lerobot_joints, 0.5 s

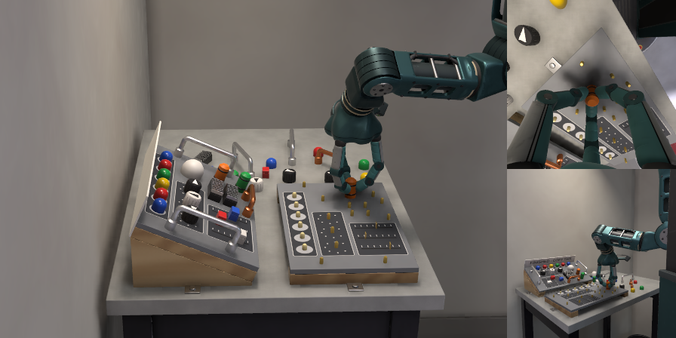R joints -46 -9 108 -41 -96 -98, 302 129 914, 0 -1 -100, -75 67 0, 12, tips 0 -13 150, 13 7 150, -13 7 150. Torso joints 844. Base. Camera -173 1451 1546, 42 -82 -40, -89 -46 1
{"j1.pos": -46.5, "j2.pos": -9.0, "j3.pos": 108.4, "j4.pos": -40.6, "j5.pos": -96.4, "j6.pos": -97.8, "grip.pos": 8, "thumb_x.pos": 0.0, "thumb_y.pos": -13.5, "thumb_z.pos": 150.0, "index_x.pos": 12.8, "index_y.pos": 7.4, "index_z.pos": 150.3, "middle_x.pos": -12.5, "middle_y.pos": 7.2, "middle_z.pos": 150.3, "t1.pos": 844.4, "forward.pos": 0.0, "left.pos": 0.0, "turn_left.pos": 0.0}

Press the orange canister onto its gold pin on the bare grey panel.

{"j1.pos": -43.1, "j2.pos": -9.9, "j3.pos": 115.1, "j4.pos": -40.9, "j5.pos": -100.0, "j6.pos": -102.3, "grip.pos": 11, "thumb_x.pos": 0.0, "thumb_y.pos": -16.2, "thumb_z.pos": 149.8, "index_x.pos": 14.3, "index_y.pos": 7.7, "index_z.pos": 150.4, "middle_x.pos": -13.7, "middle_y.pos": 7.4, "middle_z.pos": 150.6, "t1.pos": 845.1, "forward.pos": 0.1, "left.pos": 0.0, "turn_left.pos": 0.0}
